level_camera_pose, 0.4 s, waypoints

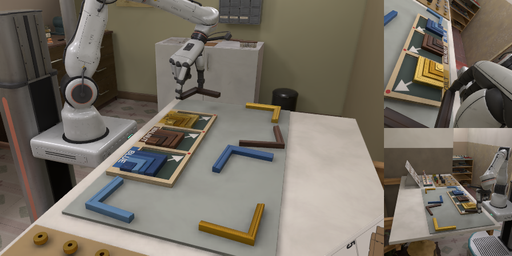R -7 378 1172, 0 100 -1, -64 -1 -77, 80, tips 21 -2 177, 21 135 179, 9 64 89, -14 60 80, -31 60 73. Base. Camera 472, 0 42 91, 100 0 0
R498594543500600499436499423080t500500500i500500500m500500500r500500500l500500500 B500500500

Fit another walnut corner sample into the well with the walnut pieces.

R494594518498600499406498465065t501518502i500482502r499500501l501500500
